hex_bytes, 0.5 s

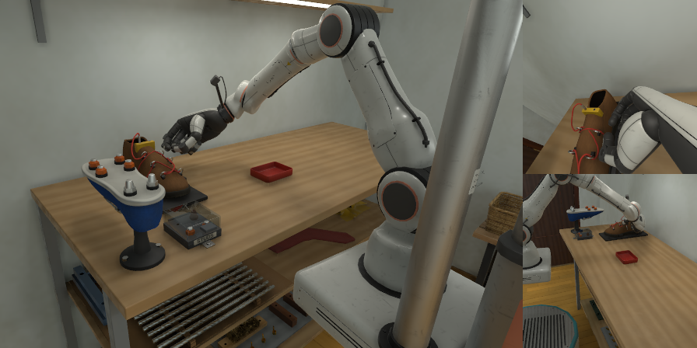R -257 348 1004, -48 59 -65, -70 18 69, 6, tips 24 47 154, 25 87 156, 9 61 105, -14 57 94, -31 55 84. Base. Camera 445, 2 37 93, 100 -4 0

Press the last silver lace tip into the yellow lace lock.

7CF80982E70F7A4637F4C800800800800800800800800800800800800800800800800800800
